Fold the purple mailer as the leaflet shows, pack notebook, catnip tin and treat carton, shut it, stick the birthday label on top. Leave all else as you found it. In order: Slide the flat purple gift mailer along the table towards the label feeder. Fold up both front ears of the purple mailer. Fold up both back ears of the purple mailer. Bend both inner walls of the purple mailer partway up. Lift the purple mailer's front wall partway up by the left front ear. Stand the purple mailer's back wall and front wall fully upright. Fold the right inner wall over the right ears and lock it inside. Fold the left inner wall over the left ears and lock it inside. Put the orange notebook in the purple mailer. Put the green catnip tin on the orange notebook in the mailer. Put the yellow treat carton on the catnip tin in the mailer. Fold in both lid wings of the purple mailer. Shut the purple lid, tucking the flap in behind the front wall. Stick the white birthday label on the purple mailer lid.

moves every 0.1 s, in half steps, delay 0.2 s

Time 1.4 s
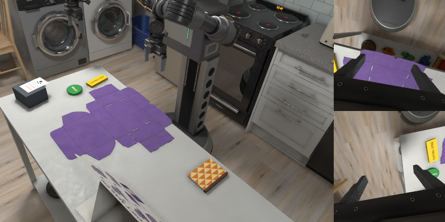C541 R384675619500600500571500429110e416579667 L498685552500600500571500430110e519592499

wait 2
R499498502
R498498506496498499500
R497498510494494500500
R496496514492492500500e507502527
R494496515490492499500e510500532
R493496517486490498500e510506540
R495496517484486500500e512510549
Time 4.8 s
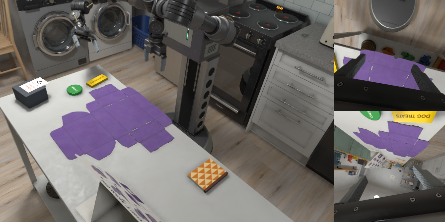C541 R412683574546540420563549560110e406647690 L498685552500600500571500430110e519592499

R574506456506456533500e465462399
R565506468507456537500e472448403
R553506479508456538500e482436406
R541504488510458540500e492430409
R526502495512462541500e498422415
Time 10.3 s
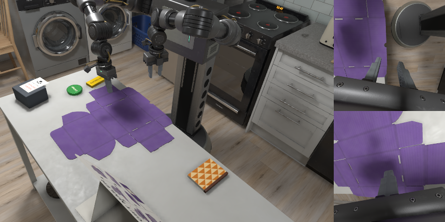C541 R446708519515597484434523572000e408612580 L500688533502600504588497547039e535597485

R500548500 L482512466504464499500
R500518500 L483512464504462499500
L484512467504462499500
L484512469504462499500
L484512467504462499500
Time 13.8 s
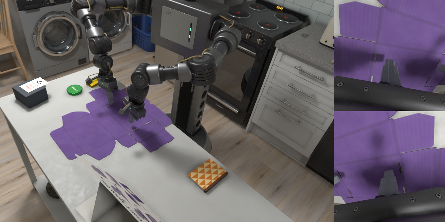C541 R447725518516597482435524572000e408624576 L476725486484597518435476572000e545636470

R500518500500500500500 L500518500
R498514499 L500516500
R488510484500496500500 L491510487500496500500
R474508466500494500500 L481508472500494500500
R462510448500492500500 L472508457500492500500
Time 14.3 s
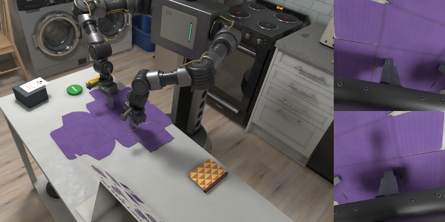C541 R447730517516597482435524572000e409629574 L476730486484597518435475572000e545641470

R456510442500490500500 L469508452500490500500
R455510438500490500500 L466508449500488500500
R453510437500490500500 L464508449500488500500
R453510436500488500500 L464508449498490501500
R455510436499488502500 L466508449495490503500
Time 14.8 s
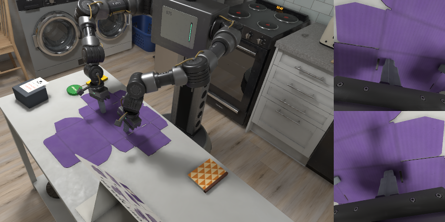C541 R438730505518597484430524567000e413631570 L469730476482597517429475566000e539641473

R462510442494490507500 L469508454492490506500
R467510452487492509500 L471508461489492511500
R474508460485494510500 L477508469487494511500
R476508467485496510500 L480508474487494509500
R485508477490498508500 L488508482492496506500
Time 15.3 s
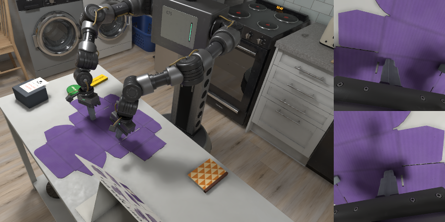C541 R429730492515597481423524559000e421634562 L462730465476597510425475562000e534642477

hold
R497508495
hold
hold
R499494498 L499494498
R502482501502500499500 L500482500501500498500
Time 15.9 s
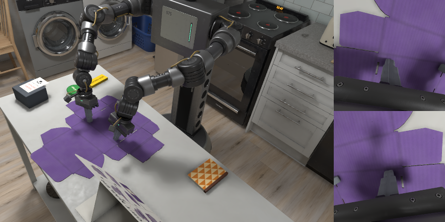C541 R426730488511596475421524557000e421634562 L460730463472596505425475561000e535643476

R514484516508504492500 L508484515508502494500
R526494534516506488500 L519492530513506491500
R521508530513504491500 L516506525
R509516511 L506516510503502497500
R502520501 L502522501
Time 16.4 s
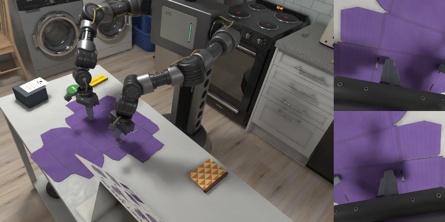C541 R429728491515597481423524560000e421632562 L462728465476597510425475561000e535641476

R499518498 L499518498
R493514494498500501500 L495512495498500501500
R491512489495498505500 L492510490495498503500
R484512481492498506500 L490510485495498505500
R483514479490498506500 L487510480494496507500
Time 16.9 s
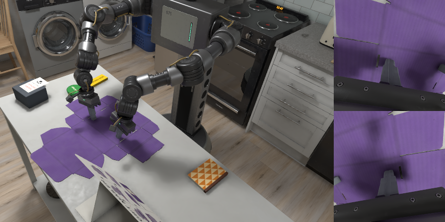C541 R430730493516597482424524560000e421634561 L463730466477597510425476562000e534643477

R483512479490498506500 L487512480494496507500e505502495
R486512482492496506500 L488512482493498504500e502502499
R490512485495498505500 L491512487495498503500e502498501
Le502502501
hold
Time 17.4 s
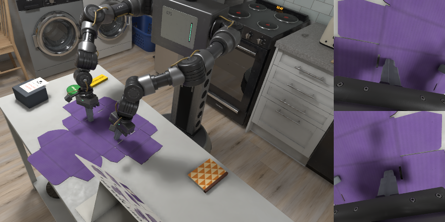C541 R427730489512596476421524557000e421635562 L461730463473596505425476561000e535642476

hold
hold
R498492501 L502490499
R497472512503500503500 L513470499499500498500
R496466553509500505500 L551466510498500491500
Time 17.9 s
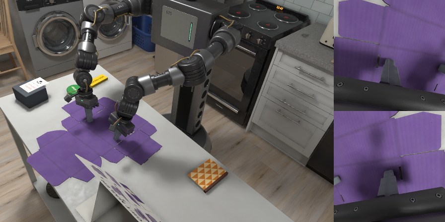C541 R427730488511596475421524556000e421634562 L461730463472596504425476561000e535642476

R499470597514502508500 L593472523496500482500
R498482622518502509500 L617480528496500478500
R498488624520502510500 L619486528496500478500
R496492623522502510500 L619490526496498476500
R497492619522502510500 L617494526496498476500
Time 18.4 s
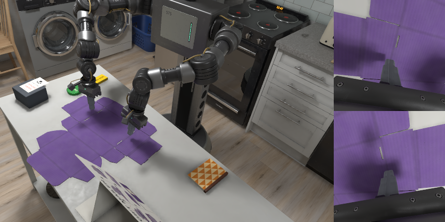C541 R426724508505599485421513559000e413625570 L480724467484599501422487562000e546635470

R498502613521502508500 L609504525498498479500e543482487
R499514597517500507500 L593514523498500483500e531478492
R498516560511500505500 L558514514499500487500e516482496
R498506522 Le500492500
hold
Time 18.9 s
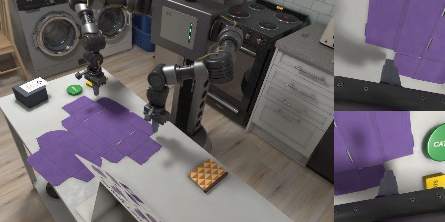C541 R425725536497600501421497561000e406619580 L506724473501600498421502561000e559630465

hold
hold
R502518499503500503500e506520487 L499516504497500497500
R505534497505500505500e508542479 L497532505495500495500
R505538495 L495538505
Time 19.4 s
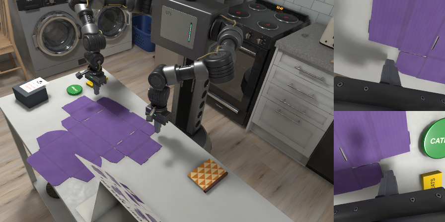C541 R425725537497600502421496561000e406619580 L507725473503600498421503561000e559629465

R505526495 L493528502
R510514492 L492514508
R517504490 L488502513
R517498490 L489498511
R510492492 L493490502
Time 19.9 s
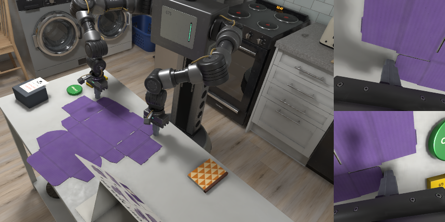C541 R426731536494600504421493561000e407626577 L506731474505600496421507561000e554633466

R508482494497500495500 L493480502503500503500
R510470494494500492500 L492470508506500508500
R515460492492500492500 L489460511508500510500
R515460490492500492500 L487460511506500510500
R502484499 L498484499
